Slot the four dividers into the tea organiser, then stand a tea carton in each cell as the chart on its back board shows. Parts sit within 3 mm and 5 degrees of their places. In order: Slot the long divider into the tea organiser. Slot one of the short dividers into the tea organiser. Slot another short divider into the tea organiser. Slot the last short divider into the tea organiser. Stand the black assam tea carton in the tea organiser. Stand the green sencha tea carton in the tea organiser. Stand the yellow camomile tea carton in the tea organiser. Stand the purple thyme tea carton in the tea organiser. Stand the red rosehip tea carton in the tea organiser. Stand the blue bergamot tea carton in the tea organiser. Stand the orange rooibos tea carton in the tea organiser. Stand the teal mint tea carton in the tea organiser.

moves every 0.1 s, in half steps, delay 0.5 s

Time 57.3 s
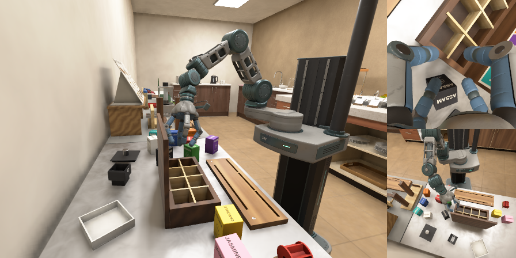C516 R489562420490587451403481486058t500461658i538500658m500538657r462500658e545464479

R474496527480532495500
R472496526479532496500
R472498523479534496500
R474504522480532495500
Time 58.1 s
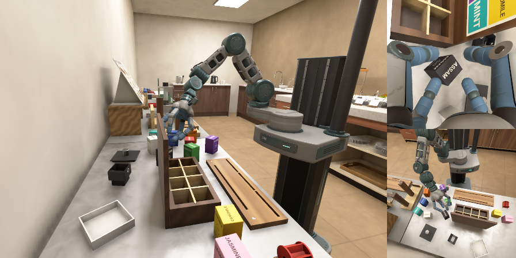C516 R478559432468570436408493538058t500461658i538500658m500538657r462500658e545465491

hold
hold
hold
R501520499
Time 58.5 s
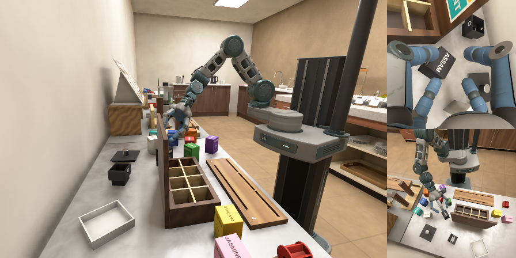C516 R473560435459564435416501554058t500461658i538500658m500538657r462500658e544467493

R501540496500498500500
R501552496
R500550497
R501542499
R501532501
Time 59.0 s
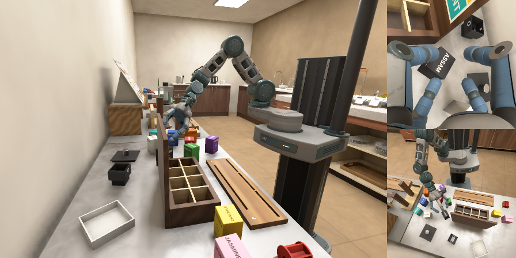C516 R474560435459564435416500554058t500461658i538500658m500538657r462500658e545467493

R501518501
hold
R500500500
Rt500506500i495500500m500495500r505500500
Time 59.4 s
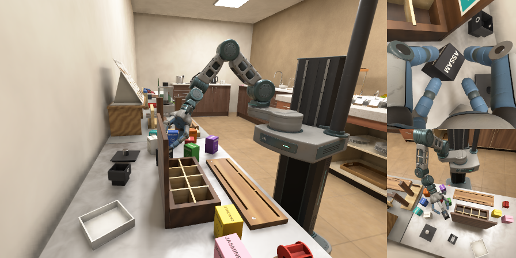C516 R474569434460564435415500553058t500461658i538500658m500538657r462500658e539472492

hold
Rt500506500i495500500r505500500
Rt500505500i495500500m500495500r505500500
Rt500501500i499500500m500499500r501500500
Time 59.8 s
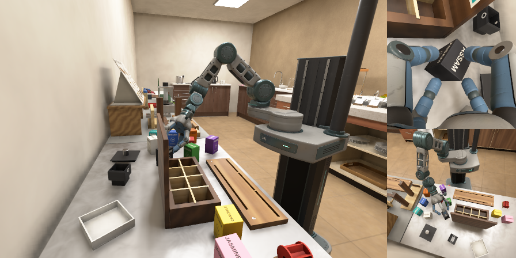C516 R474574434460564435415500553058t500461658i538500658m500538657r462500658e536475492

Rt500504498i494500498m500494498r506500498
Rt500507497i490500496m500490496r510500496
Rt500509497i488500496m500487496r512500496
hold
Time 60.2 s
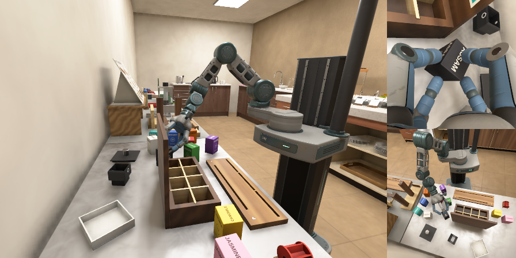C516 R474574435460564435415500553047t500468658i533500658m500534657r467500657e536475492

hold
hold
hold
R499480501500494500500
R496460502500486500500
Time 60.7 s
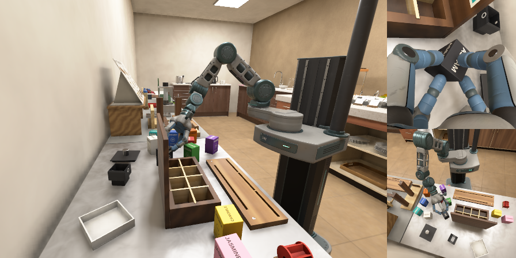C516 R474574435460564435415500553041t500471657i524500655m500531657r476500655e536475492

R493446502500478500500
R489444500500470500500
R487442502500466500500
R490442502500466500500
R496450502500472500500
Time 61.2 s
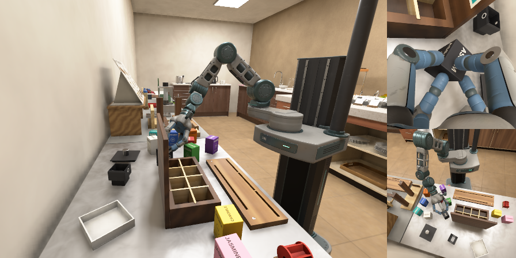C516 R474572435461564434414500552041t500471657i520500653m500531657r480500653e537474492

R497464500500478500500
R499480501500488500500
hold
hold
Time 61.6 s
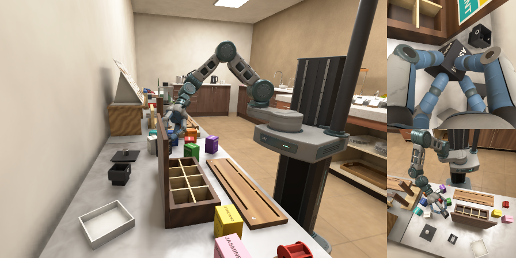C516 R472561435474565428406500534041t500471657i520500653m500531657r480500653e537472496

hold
R499532499
R499566499e476536502
R499584499e472550503
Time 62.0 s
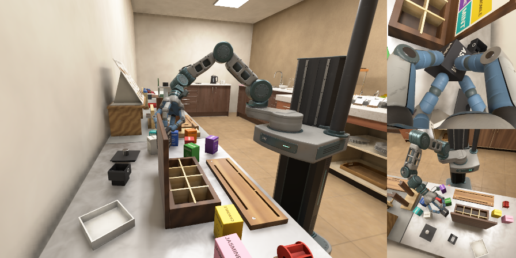C516 R472553435486565425402500519041t500471657i520500653m500531657r480500653e534473497

R499582501e473546502
R500564500
R500542500
R501520501
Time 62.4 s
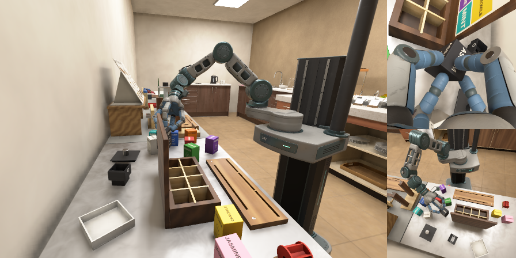C516 R472555435486565425402500518041t500471657i520500653m500531657r480500653e533474497

hold
hold
hold
R500500500t500503499m500494498
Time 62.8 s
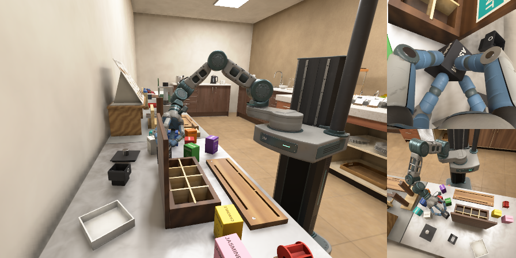C516 R472571435486565425402500518041t500471657i520500653m500531657r480500653e527483497

Rt500499500m500499500
Rt500498500i502500500m500502500r498500500
Rt500496500i505500500m500504500r495500500
Rm500505500
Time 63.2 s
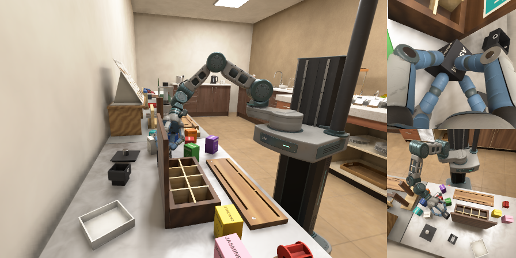C516 R472574435486565425402500519041t500471657i520500653m500531657r480500653e527485497

Rt500497500m500503500
Ri508500502m500501500r493500502
Ri509500503r491500503
Ri509500503r491500503
Rr494500502
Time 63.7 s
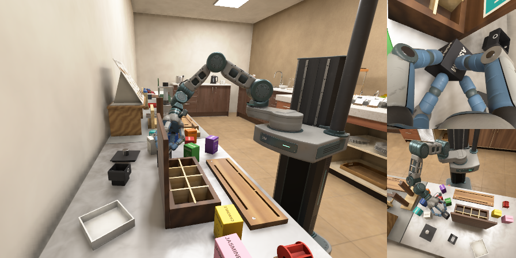C516 R472574435486565425402500519046t500468657i521500653m500533657r479500653e527485497

Ri504500501
Rt500499500i502500501r498500501
R500486500
R500460500
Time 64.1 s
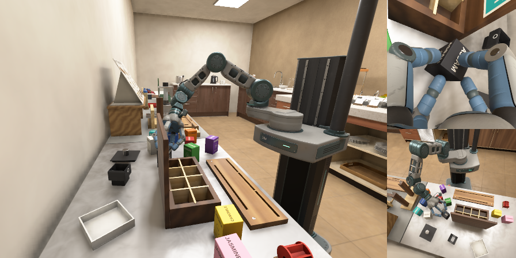C516 R472574435486565425402500519051t500465657i529500655m500536657r472500655e527485497

R501444501500502500500
R503442503500506500500
R506454503499514499500t500492500i508500500m500508500r491500500
R504472501499526499500
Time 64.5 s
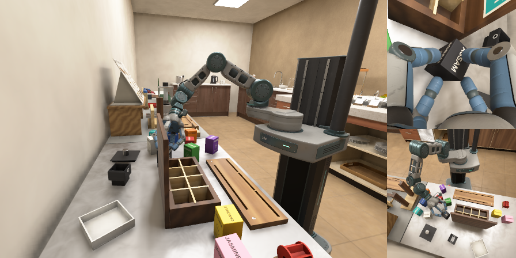C516 R472574435486565425402500519052t500465657i535500657m500536657r466500657e527485497

R506484500501534499500i507500500
R507488501501538499500r497500500
R507488501501538499500
R507488501501538499500
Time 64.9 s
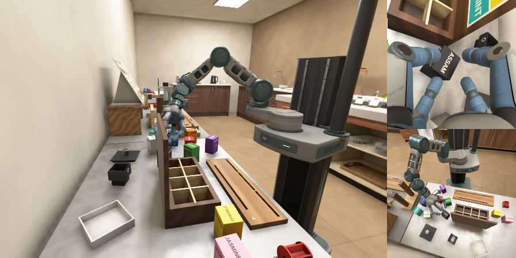C516 R472563435483565426402500522053t500464657i535500657m500536657r465500657e531478497

R507490501501538499500
R510492498501538499500
R510496493501538499500
R507500487501536499500e537478467
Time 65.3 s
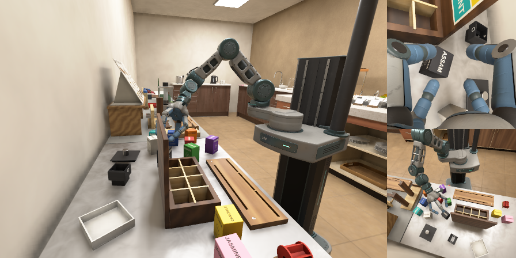C516 R473559436466565432411501545068t500457657i543500657m500543658r457500657e540470495

R504502487503536497500
R503502486503538497500
R502502483503538500500
R501502482503538500500
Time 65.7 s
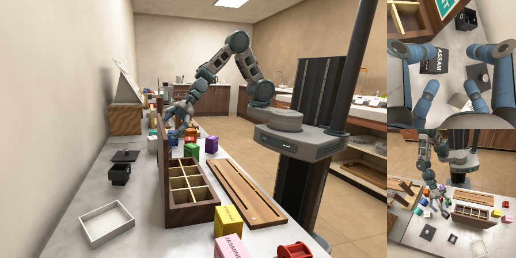C516 R474557436450566444427502568068t500456657i543500657m500543657r457500657e549462491

R501502484501538499500
R501504484501540499500
R501504484503540500500
R500504483504538498500
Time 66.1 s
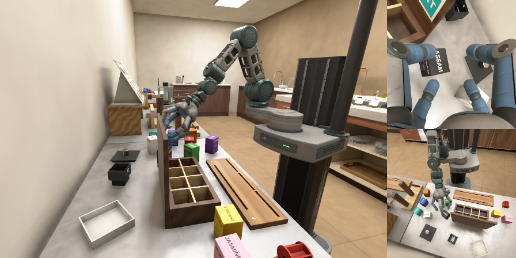C516 R475558434438567460448502585068t500456657i543500657m500543657r457500657e555458483

R498506484503538497500
R500508486501540499500
R501508487503540500500
R503510489503538500500
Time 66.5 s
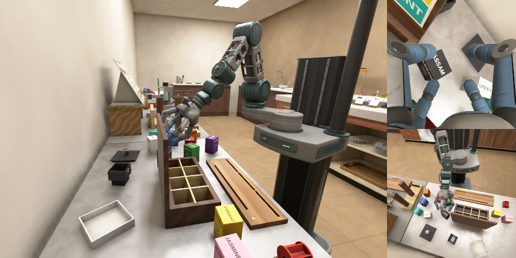C516 R475558431430568479473502596068t500456657i543500657m500544657r457500657e556457472

R503510491501530499500
hold
hold
hold
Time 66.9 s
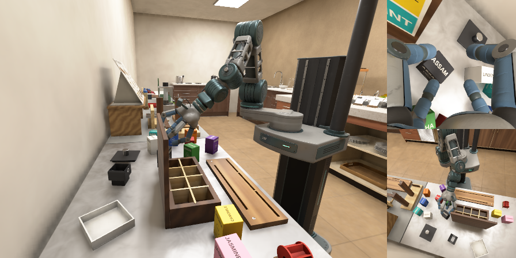C516 R474559429427569499501501600068t500456657i543500657m500544657r457500657e555459459

hold
R500532500
R501560499e481536468
R500566497
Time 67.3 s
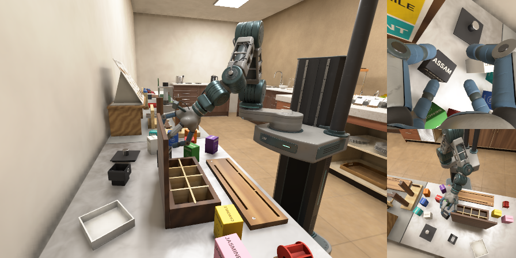C516 R475561428429569512517501599068t500456657i543500657m500543657r457500657e553462449

R501552499
R503528500500498500500
R500510500
R500500500
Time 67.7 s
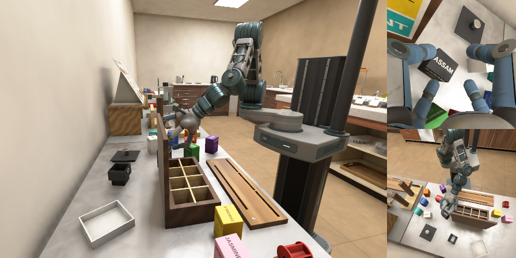C516 R475565428429569512517500599068t500456657i543500657m500543657r457500657e552463447

Rt500504500i495500500m500495500r505500500
hold
Rt500504500i495500500m500495500r505500500
Rt500504500i495500500m500495500r505500500
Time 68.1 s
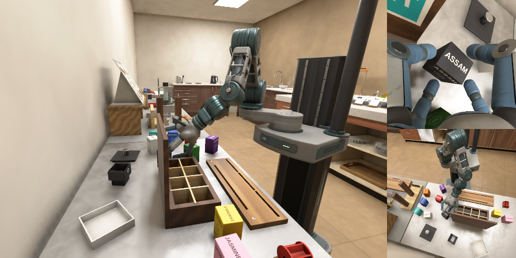C516 R475574428429569512517500599068t500456657i543500657m500543657r457500657e549469441

Rt500504500i496500500m500495500r504500500
Rt500504500
Ri496500499m500495499r505500499
Rt500505498i491500497m500491497r509500497
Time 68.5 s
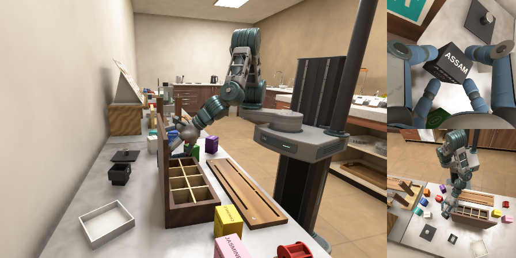C516 R475574428429569512516500599061t500460657i539500657m500540657r461500657e548469441

Rt500507497i488500496m500487495r511500496
Ri491500497m500488496
Rt500508498i494500498m500487496r506500498
hold
hold
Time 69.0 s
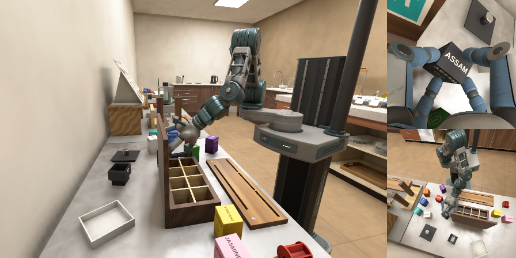C516 R475574428429569512516500599054t500464657i535500657m500536658r465500657e548469441

Rr501500500
hold
R500494500
R500470500
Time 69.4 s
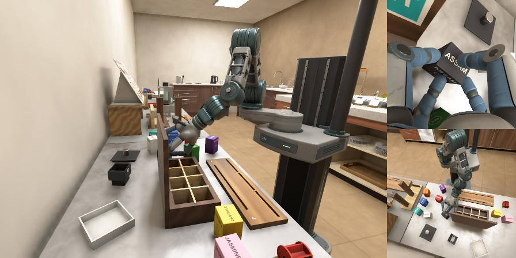C516 R475574428429569512516500599051t500465656i524500654m500534657r475500654e548469441

R504442498
R517418491
R532410478
R549420461
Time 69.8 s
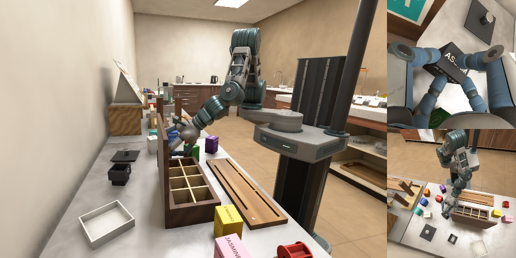C516 R475574428429569512516500599051t500465657i523500653m500534657r476500654e548469441

R560440444
R563462422
R560478408
R549490397501492501500
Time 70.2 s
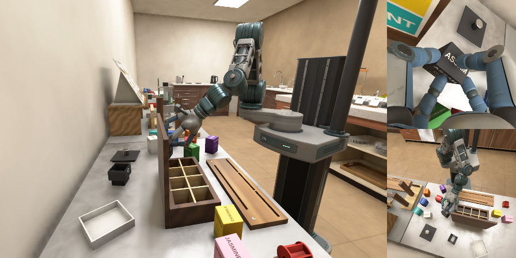C516 R476563427429569511516500599051t500465657i523500653m500534657r476500654e553463447

R539498393501482501500
R529504392500476500500
R520508389500474500500
R513510388500474500500
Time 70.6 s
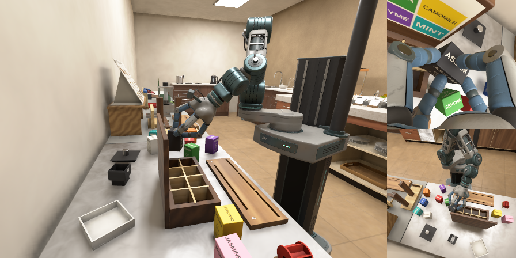C516 R489549413429569511516501599051t500465657i523500653m500534657r476500654e561458448

R508514388500474500500
R502518391500474500500
R498520398500474500500
R497524422499480499500e491530463
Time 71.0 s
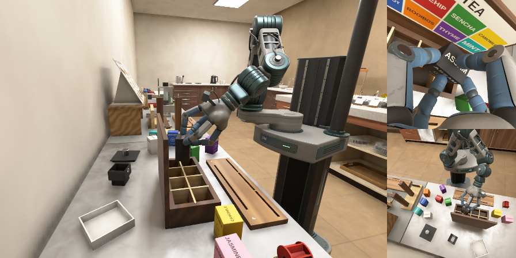C516 R497549390428569502503500600051t500465657i523500653m500534657r476500654e564460437

R498526451497486500500
R498520479
R498512493
R500506500m501488496
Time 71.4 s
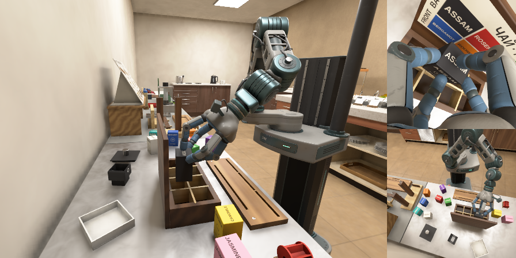C516 R498552367429569490485499599051t500465657i523500653m500534657r476500654e563464424

hold
Rm501488496r501499499
Rm501488496
Rm501488496
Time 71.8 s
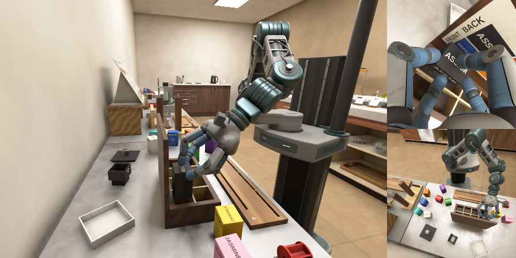C516 R498557357430569484477500597051t500465657i523500653m500534657r476500654e562469418

R501502501501498499500m501488496r501499500
R501506501m502488496r501499500
R500512503m502488496r501499500
R500516503m502488496r501499500
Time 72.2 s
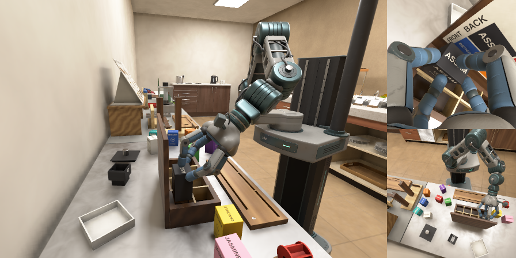C516 R498557357430569483477500597051t500465657i523500653m500534657r477500653e562469417

R501512501m502488496r501499500
Rm502488496r501499500
Rm502488496r501499500
Rm502488496r501499500
